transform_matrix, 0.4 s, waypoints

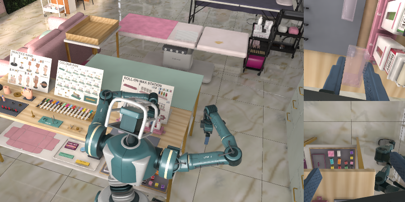R 376 -359 241, 0 -2 -100, -97 -23 0, 110. L 461 13 165, 3 -2 -100, 100 -4 3, 30. Base. Camera -857 -374 1466, 74 23 -63, 32 -95 4
right matrix: 0.229 -0.973 0.000 0.376 -0.973 -0.229 -0.016 -0.359 0.016 0.004 -1.000 0.241; gripper: 0.110
left matrix: 0.039 0.999 0.034 0.461 0.999 -0.038 -0.017 0.013 -0.016 0.035 -0.999 0.165; gripper: 0.030
base: 0.000 0.000 0.000

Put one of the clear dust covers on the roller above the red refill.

right matrix: 0.229 -0.973 0.000 0.377 -0.973 -0.229 -0.016 -0.358 0.016 0.004 -1.000 0.241
left matrix: 0.009 0.990 0.144 0.539 0.998 0.000 -0.061 0.010 -0.061 0.144 -0.988 0.203; gripper: 0.020
base: 0.000 0.000 0.001
